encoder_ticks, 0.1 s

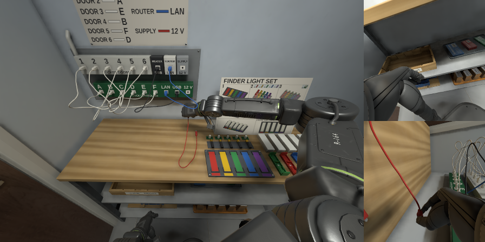R joints 99 68 -109 111 53 -31 -15, 587 -276 930, 64 -30 -71, 43 90 0, 2, tips 13 28 105, 14 48 105, 5 38 53, -9 35 48, -18 35 43. L joints -29 3 -26 126 0 -69 23, 265 16 661, -23 -32 -92, -97 13 20, 81, tips 13 10 103, 18 -89 104, 3 -90 105, -11 -90 102, -24 -88 86. Torso joints 646. Base. Head -24 40. Camera 130 -36 1326, 70 -31 -64, -41 -91 0
3177,2823,811,3314,2656,1700,1881,2,13,28,105,14,48,105,5,38,53,-9,35,48,-18,35,43,1718,2087,1755,3485,2047,1268,2306,81,13,10,103,18,-89,104,3,-90,105,-11,-90,102,-24,-88,86,646,0,0,2048,1774,2503

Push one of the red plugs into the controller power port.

3291,2816,814,3303,2826,1636,1771,0,14,39,101,15,36,101,5,38,53,-9,35,47,-18,35,43,1718,2087,1754,3487,2046,1267,2307,81,13,10,103,18,-89,104,3,-89,105,-11,-90,102,-24,-88,86,645,0,0,2048,1775,2504
